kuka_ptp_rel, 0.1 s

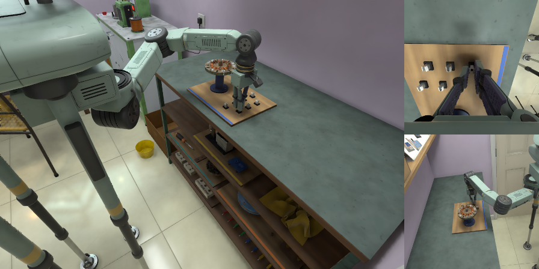R joints -43 103 78 108 73 97 25, 674 -104 51, 0 0 -100, -100 5 0, 12. Torso joints 584. Base. Camera 103 -601 545, 45 59 -67, 80 -60 0

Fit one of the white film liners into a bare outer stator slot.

PTP_REL {A1 -0.57, A2 1.28, A3 -1.21, A4 -0.91, A5 -1.47, A6 0.92, A7 -1.98}
GRIP(9.6)
